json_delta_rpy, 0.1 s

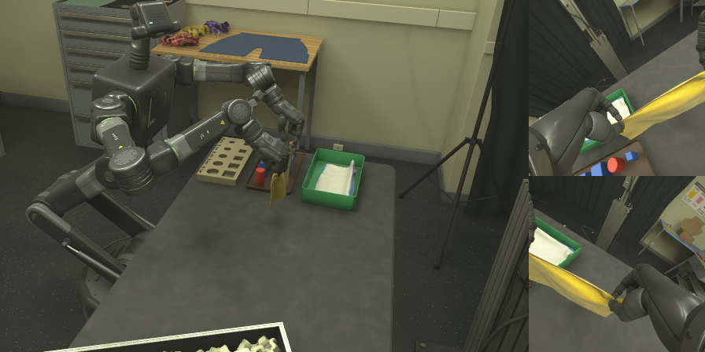R 578 -230 210, 5 12 -99, 100 -1 5, 0, tips 16 35 123, 17 49 123, 7 45 63, -10 43 56, -22 42 51. L 577 -33 208, 5 -12 -99, -100 1 -5, 0, tips 16 -39 123, 17 -54 124, 7 -45 63, -10 -43 56, -22 -42 51. Base. Camera 815 -1442 932, -19 84 -51, 97 24 4

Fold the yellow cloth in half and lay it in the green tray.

{"right": {"position": {"x": 1.3, "y": 3.4, "z": -0.2}}, "left": {"position": {"x": 1.2, "y": 3.3, "z": -0.1}}}
